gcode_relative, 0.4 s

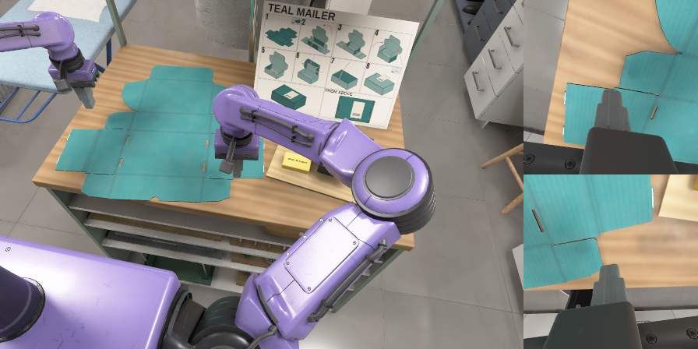R 463 -164 85, 0 0 -100, 18 -98 0, 0. L 591 275 86, 0 -1 -100, 18 -98 1, 0. Camera 13 -270 749, 56 6 -83, 18 -98 6

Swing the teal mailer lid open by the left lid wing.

T1 G91 G1 X-0.3 Y0.2 Z-16.2
T2 G91 G1 X-0.3 Y0.4 Z-16.5
